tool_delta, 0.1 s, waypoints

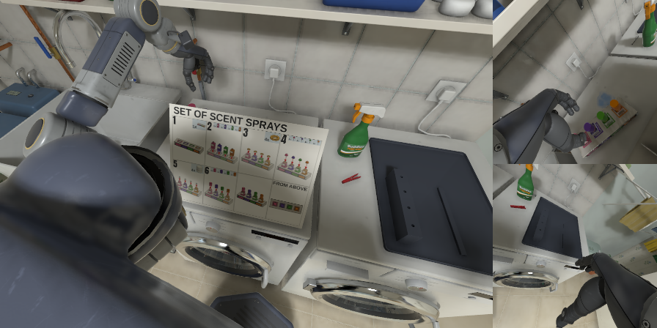R 462 417 -48, 0 100 0, 63 0 78, 96, tips 15 -12 123, 21 106 124, 4 106 125, -13 107 122, -28 104 102. L -140 360 595, -1 100 0, -61 0 -79, 42, tips 15 -18 124, 24 -75 125, 6 -75 125, -10 -40 66, -21 -39 59. Base. Head 39 52. Camera 621, 0 79 62, 100 0 0

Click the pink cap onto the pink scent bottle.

R501501500500500500500t500500500 L506500514500500500501t500500500i500501500m500500500r500500500l500500499 B500500500 E499500
